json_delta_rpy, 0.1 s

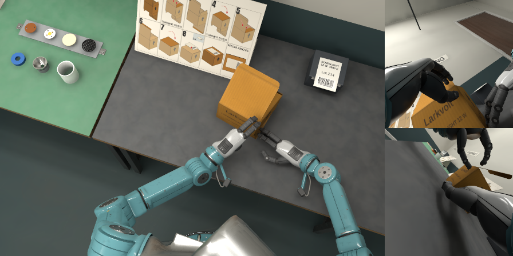R 527 -68 799, 29 32 -90, 34 85 41, 25, tips 62 87 75, 24 125 114, 4 130 119. L 521 33 950, 81 -45 -38, -33 18 -93, 30, tips 15 -24 124, 21 -69 125, 4 -70 125. Base. Camera 90 83 2102, 30 11 -95, 32 -95 0

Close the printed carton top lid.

{"right": {"position": {"x": -3.5, "y": 1.9, "z": -1.4}, "rotation": {"roll": 0.3, "pitch": 0.0, "yaw": -2.4}, "grip": 0.25}}
